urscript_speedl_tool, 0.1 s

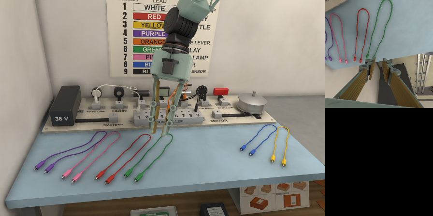R 17 424 630, -15 88 -45, 96 1 -28, 27. Base. Camera 1414, 3 49 87, 100 -6 0

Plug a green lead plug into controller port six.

speedl(in_tool([-0.112, -0.055, 0.169, 0.13, -0.65, 0.19]), a=5)
rq_move(217)
set_base([0.000, 0.000, 0.00])
